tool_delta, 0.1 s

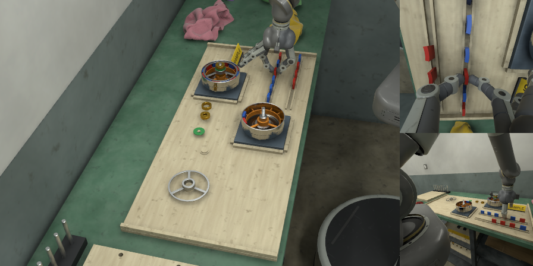R 217 1122 1585, -5 100 2, -96 -6 26, 7, tips 0 -16 176, 30 124 157, 0 14 178, -30 121 161. Camera 1174, -4 67 74, 100 6 0

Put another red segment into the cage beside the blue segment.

R500499500500500500493t500504499i500500501m500495499r500504496
